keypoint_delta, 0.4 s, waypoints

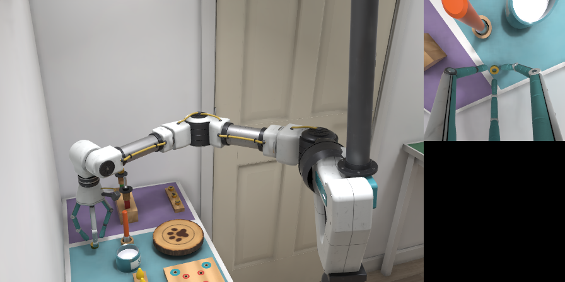R -354 832 1048, -3 100 0, -65 -2 -76, 37, tips 0 -25 199, 22 12 200, -21 12 199. Base. Camera 1664, 1 42 91, 100 -2 0

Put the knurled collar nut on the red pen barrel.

R495520501499498490516501510t500505500i495497500m504498500 B501500500
